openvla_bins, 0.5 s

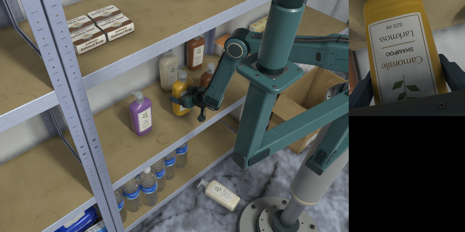R 30 -95 1355, -55 -19 81, -78 45 -42, 90. Camera 1519, 0 -68 -74

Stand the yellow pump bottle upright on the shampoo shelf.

103 135 142 128 125 124 184
